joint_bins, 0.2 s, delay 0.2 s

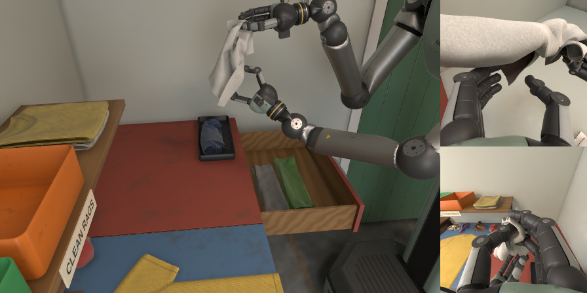R joints 27 -1 -16 127 22 -70 76, 667 -144 1302, 98 11 -13, 11 -99 0, 0, tips 0 -3 141, 23 1 143, 0 14 147, -23 2 143. L joints 45 6 -80 68 48 11 -162, 688 -153 1154, 68 -54 50, -65 -12 75, 41, tips 0 29 144, 23 -29 146, 0 -30 146, -23 -29 146. Torso joints 814. Base. Camera 814 790 1511, -6 -84 -54, -100 9 -3

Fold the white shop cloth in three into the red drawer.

128 128 128 128 128 128 128 0 128 128 128 128 128 128 128 128 128 128 128 128 130 125 129 125 126 128 129 79 128 130 128 128 128 128 128 128 128 128 128 128 128 128 128 128
